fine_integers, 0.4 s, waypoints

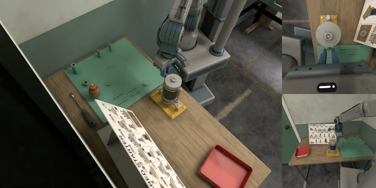R 359 267 186, 0 0 -100, 96 30 0, 15. Camera 701 711 910, -24 -46 -86, -90 44 1
35908,26739,18572,-18645,-25282,33,1502

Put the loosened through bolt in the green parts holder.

35539,26740,18532,-24277,-19922,46,1501
